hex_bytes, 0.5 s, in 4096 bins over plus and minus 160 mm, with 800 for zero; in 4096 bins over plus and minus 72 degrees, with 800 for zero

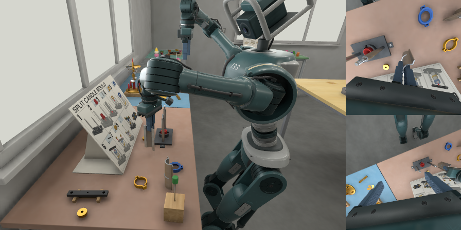R 69 165 1009, 1 100 0, -18 0 -98, 110. L -88 431 754, 0 100 -1, -50 -1 -87, 6. Base. Camera 558, 1 44 90, 100 -2 0

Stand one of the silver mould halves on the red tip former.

8008008008008008000007F07FA757800800800FEF800800800
